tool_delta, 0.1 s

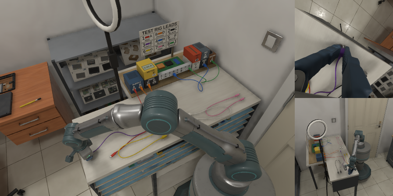R -353 854 424, -13 98 15, -65 -20 73, 10. Base. Camera 873, -4 73 68, 100 6 0

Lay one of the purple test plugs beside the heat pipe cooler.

R500499504500500500490 B500500500
